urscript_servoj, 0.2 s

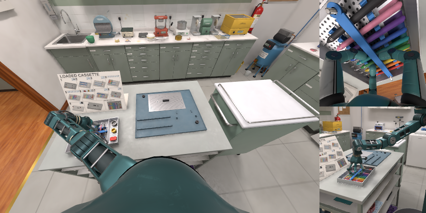R joints -61 58 34 -33 -100 -73, 399 478 29, -3 14 -99, -66 74 12, 33, tips 0 -25 137, 21 12 137, -21 12 137. Torso joints 664. Base. Camera 106 3 693, 63 2 -78, 3 -100 0
servoj([-1.0600, 1.0187, 0.5978, -0.5683, -1.7382, -1.2730])
rq_move(198)
set_thumb([0.000, -0.025, 0.137])
set_index([0.021, 0.012, 0.137])
set_middle([-0.021, 0.012, 0.137])
set_torso([0.664])
set_base([0.000, 0.000, 0.0000])

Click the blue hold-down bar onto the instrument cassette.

servoj([-1.0616, 1.0143, 0.6144, -0.5693, -1.7492, -1.2783])
set_thumb([0.000, -0.024, 0.137])
set_index([0.022, 0.012, 0.136])
set_middle([-0.022, 0.012, 0.137])
